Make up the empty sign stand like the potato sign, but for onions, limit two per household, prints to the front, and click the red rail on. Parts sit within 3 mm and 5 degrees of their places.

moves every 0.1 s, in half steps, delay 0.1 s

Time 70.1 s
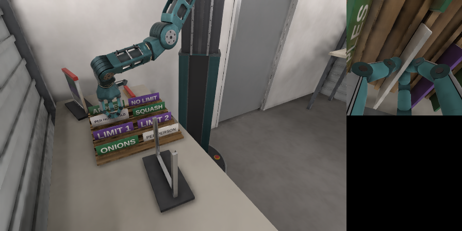C534 R434605413499600499543500410001t500487652i506503651m494503650e493532438

R504454497493498517500i477487482m521488483
R513448489491492525500
R525446475494482533500
R544444456499468540500
R561440438502454547500
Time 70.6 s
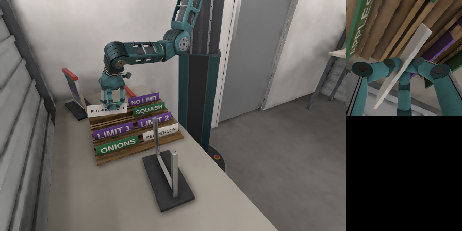C534 R439592408475597492553507416001t500487652i506503651m494503650e509541445

R576438423506444547500
R584438416509438541500
R588438414514436533500
R588440414520438522500
R586442413527440508500
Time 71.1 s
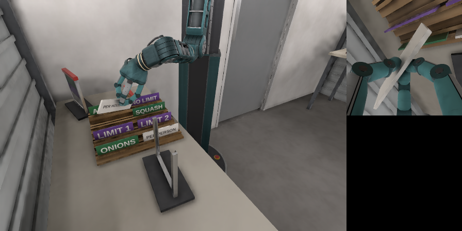C534 R460575387452586481582536455001t500487652i506503651m494503650e525545450

R584444412535444494500
R585450414543446480500
R585456419546448470500
R581460426549448465500
R575466434545450463500
